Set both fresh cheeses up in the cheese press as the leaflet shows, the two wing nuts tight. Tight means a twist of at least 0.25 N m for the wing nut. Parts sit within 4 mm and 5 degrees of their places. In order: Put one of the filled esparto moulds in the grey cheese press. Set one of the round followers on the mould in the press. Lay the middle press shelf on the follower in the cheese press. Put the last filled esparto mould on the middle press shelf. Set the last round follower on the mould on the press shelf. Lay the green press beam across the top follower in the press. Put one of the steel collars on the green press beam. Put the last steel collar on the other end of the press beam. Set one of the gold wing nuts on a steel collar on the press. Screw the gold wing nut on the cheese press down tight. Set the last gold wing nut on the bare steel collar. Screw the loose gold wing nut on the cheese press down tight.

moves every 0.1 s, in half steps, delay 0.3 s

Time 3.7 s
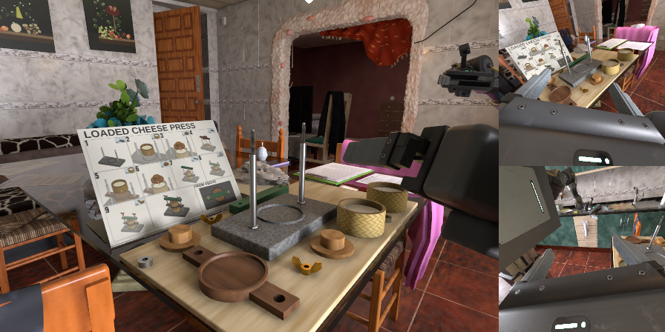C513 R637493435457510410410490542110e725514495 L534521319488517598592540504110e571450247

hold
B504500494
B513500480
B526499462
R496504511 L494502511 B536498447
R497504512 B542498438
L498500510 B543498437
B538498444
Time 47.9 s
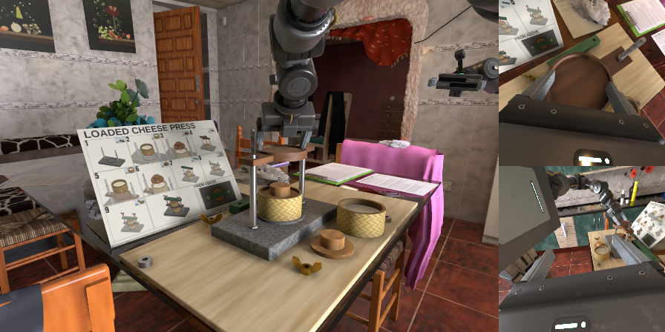C513 R644493466435510425424490565110e745514500 L515534425496574567600500506096e517463319

L500542500
L499536498
L502528499
L501520497
L502514499
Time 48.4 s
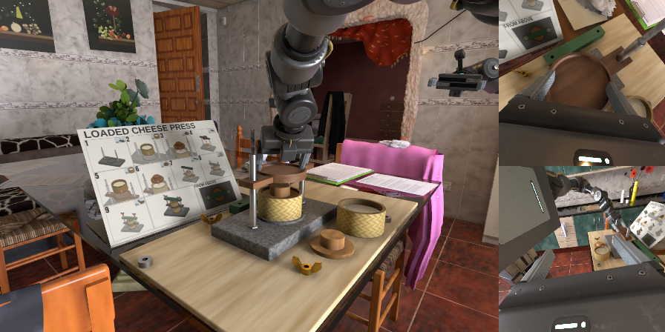C513 R644493466435510425424490565110e745514500 L515546425496574567600500506096e516468322

hold
hold
hold
hold
hold
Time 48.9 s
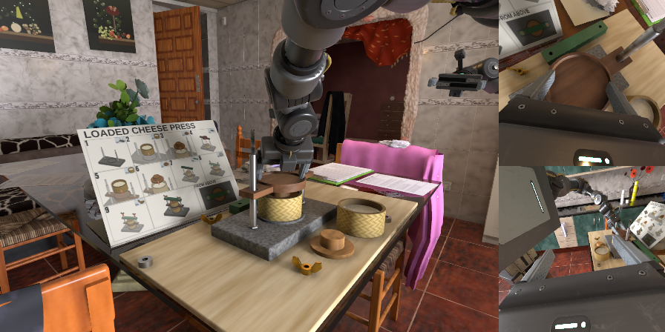C513 R644493466435510425424490565110e745514500 L515550425495574567600500507096e516469323

L500502500500500500490
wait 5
L500482491
L505462482500502500476
L525448472502512499500
L550450465502522499500
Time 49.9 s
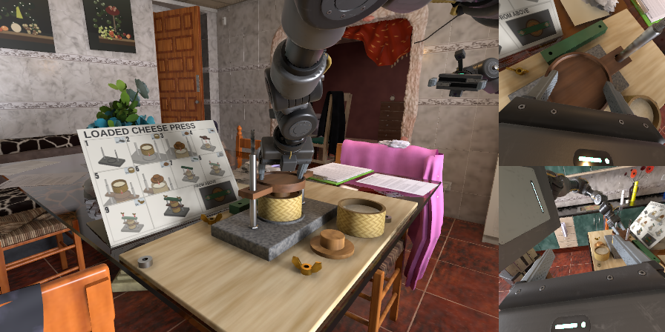C513 R644493466435510425424490565110e745514500 L515550425496574567600500507086e516468322

L576470465504530498500
L591492469504532498500
L598512475506534498500
L598524479506534498500
L599532481506534498500
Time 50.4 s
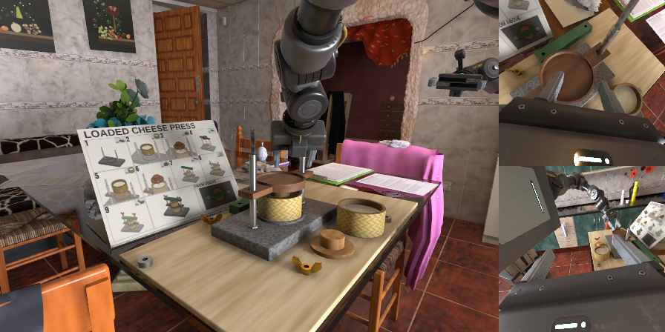C513 R644493466435510425424490565110e745514500 L526540418506573568600500491062e520458315

L596538485504534498500
L590546487504534498500
L580548494504532498500
L564548496504526498500
L546542500502520499500
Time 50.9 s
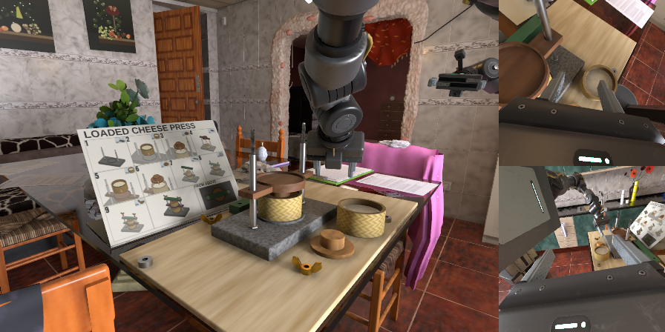C513 R644493466435510425424490565110e745514500 L550547413526570566593500463062e518464318

L526526500502512499500
hold
hold
hold
hold
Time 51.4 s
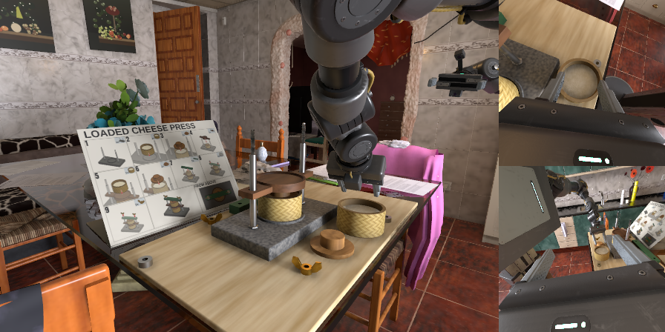C513 R644493466435510425424490565110e745514500 L562557413538568562585500447062e516473322

L503516507
L507532512
L512542517
L510540518498498501500
L509536516
L507530512e496524521
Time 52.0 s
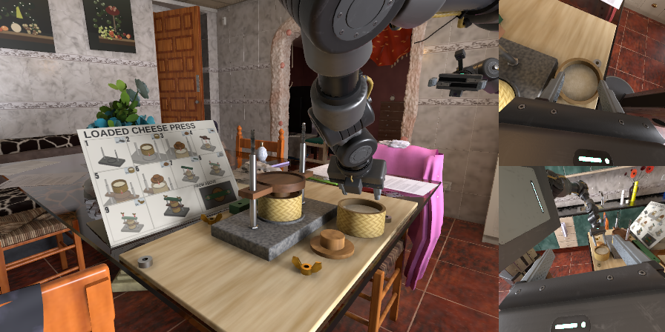C513 R644493466434510425424490565110e745514500 L563561415539568562585500447062e516478325

L508522509e497518519
L504516509500500500500
L504510505
L501504502500500500520
hold
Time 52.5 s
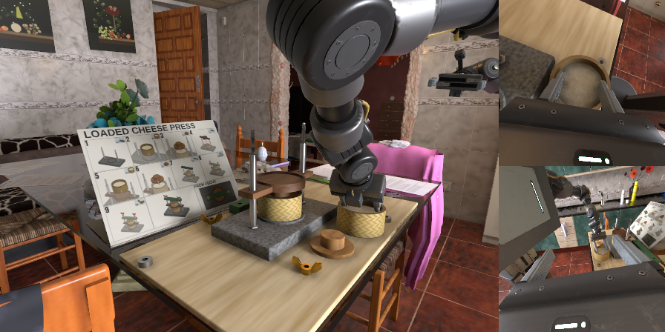C513 R644493466435510425424490565110e745514500 L565568418538569562585500448062e515485329

L501500502
hold
hold
hold
hold
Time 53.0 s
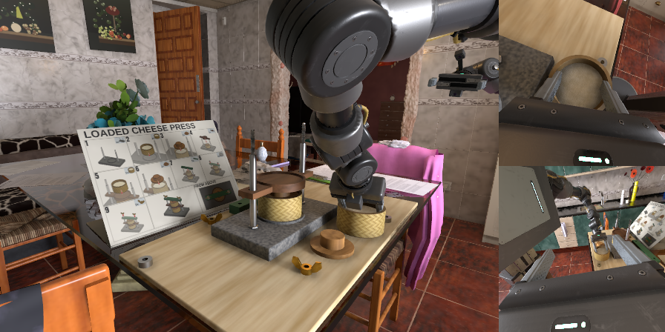C513 R644493466435510425424490565110e745514500 L566569419538569562585500448074e515486330

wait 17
L500498500
L500490500
L500482500
L500468500
L499460498
L495450498
L491444493
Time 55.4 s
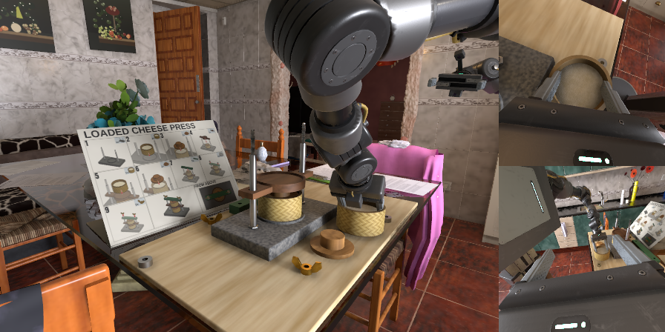C513 R644493466435510425424490565110e745514500 L566567419538569562585500448075e515484329

L483434490
L475430487
L467426484502492499500
L462428482502482499500
L457432482500472500500
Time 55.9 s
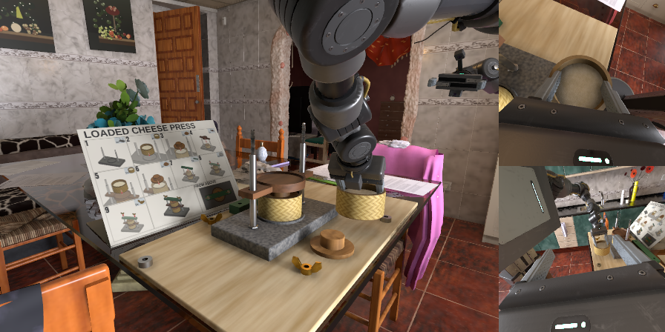C513 R644493466435510425424490565110e745514500 L563554417538569562585500448075e516473323

L455436480500466500500
L449444478502462499500
L442450477502462499500
L436462478500462500500
L429472483501462502500
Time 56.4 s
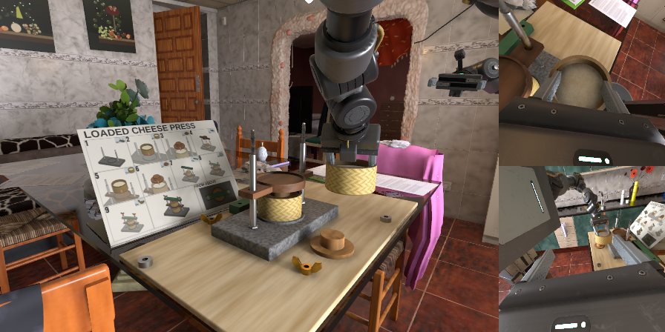C513 R644493466435510425424490565110e745514500 L553538413525569568594500466075e522455312

L425484498501462502500
L427490517500464500500
L437492530502468499500
L450494530502472499500
L472496521500482500500
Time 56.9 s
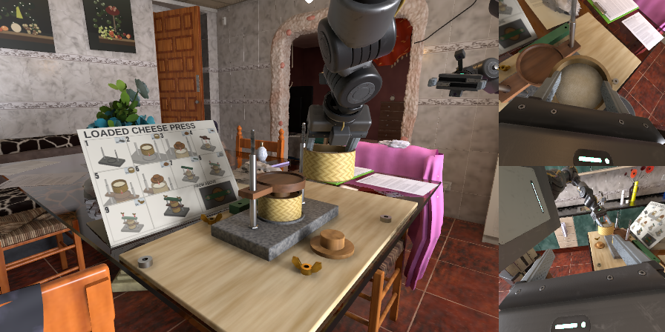C513 R644493466435510425424490565110e745514500 L536531409501569573600500498075e527447307

hold
hold
hold
hold
hold
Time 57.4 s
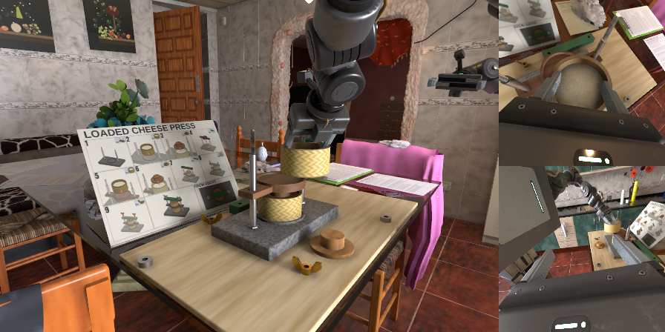C513 R644493466435510425424490565110e745514500 L527530414490569572599500515075e524450310

hold
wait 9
L491500508
L478502520
L467504530
L462504534
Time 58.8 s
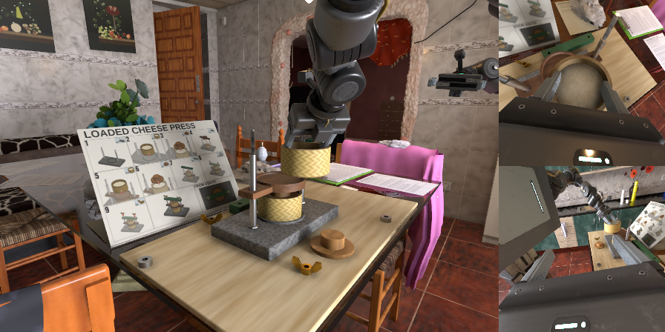C513 R644493466435510425424490565110e745514500 L527530414490569572599500514075e524451310

L466506532503500501500
L469504529
L474502525
L480500520
L485500515
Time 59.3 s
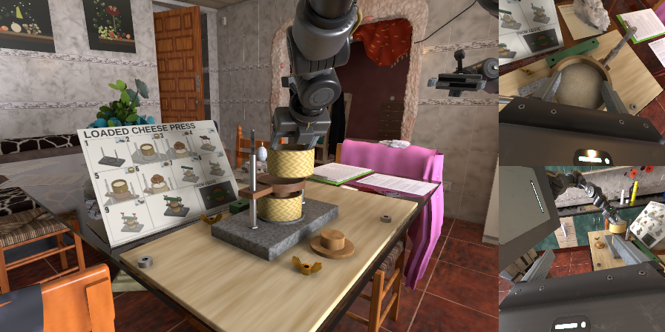C513 R644493466435510425424490565110e745514500 L518533422490568573599500514075e520457315

L490500511
L493502505
L498504501
L502508499
L502512499
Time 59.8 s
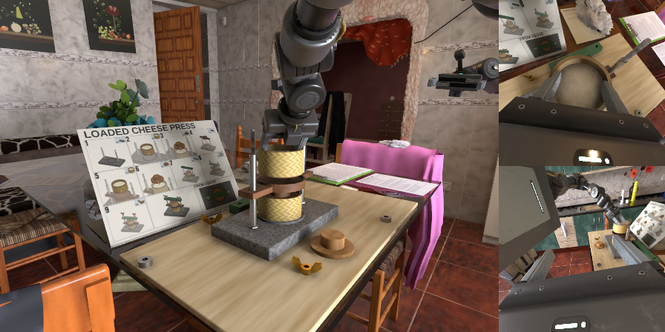C513 R644493466435510425424490565110e745514500 L514534425490568573599500514075e519461317

L502514499
L501514497
L502512499
L501508497
L502502499
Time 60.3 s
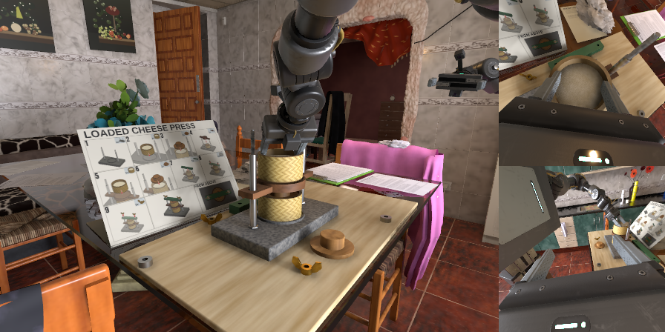C513 R644493466435510425424490565110e745514500 L514537425490568573599500514075e518462318

hold
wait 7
L500500500500500500490
L500500500500500500490
L500500500500500500490
L499500498500500500495
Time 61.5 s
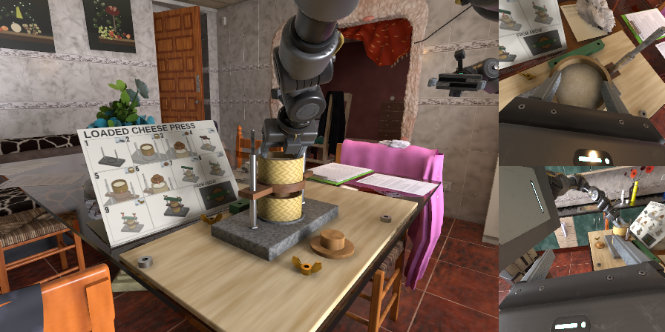C513 R644493466435510425424490565110e745514500 L514538425489568573599500514075e518463318

hold
L500500500
hold
hold
hold
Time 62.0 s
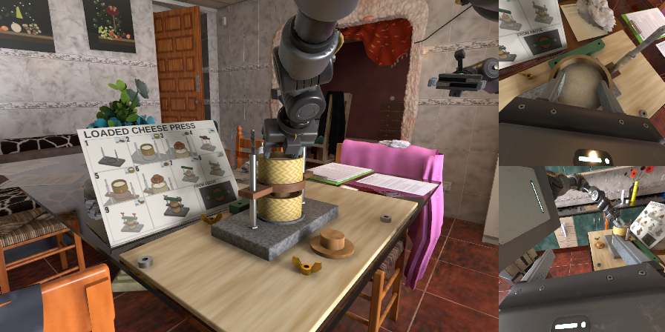C513 R644493466435510425424490565110e745514500 L514538425489568572599500514060e518463318

hold
L503480488
L508460473500504500520
L521450447502512499500e532438449
L538460427504520498500
L553486412504524498500
L562514406504528498500
L563542409504530498500
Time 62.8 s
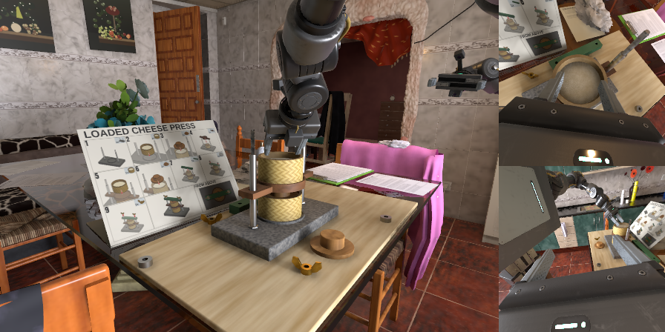C513 R644493466435510425424490565110e745514500 L517531418493568573600500509079e524452310

L558558418504530500500
L552578429504528498500
L544592442504528498500
L534602457502528499500
L523602473502526499500
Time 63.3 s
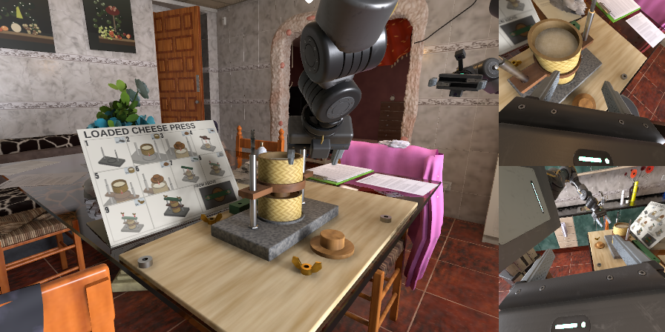C513 R644493466435510425424490565110e745514500 L532538397511565575599500486080e529445305

L513588486502520499500
L508568492502516499500
L504536498
L502514499500504500500
L500502500
